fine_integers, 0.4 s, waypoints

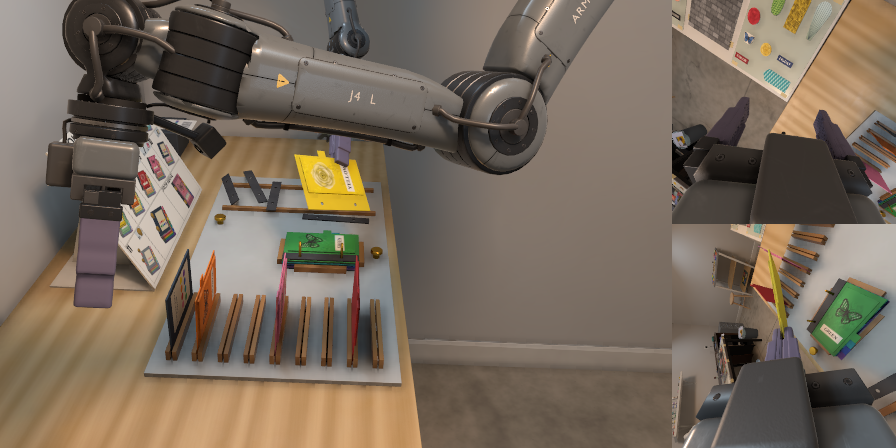R 147 -232 1016, 38 77 -51, 32 -62 -71, 4. L 635 266 1177, 25 27 -93, -12 -94 -31, 94. Base. Camera 657 779 1496, -39 -78 -48, -90 43 4
14740,-23173,101561,-21613,-1570,-6247,371,63464,26569,117683,-28138,2217,-3310,9400,0,0,0

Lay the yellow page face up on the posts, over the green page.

14557,-23469,97800,-18397,4012,-6430,0,63472,26594,117692,-28129,2215,-3317,9400,-2,23,-2
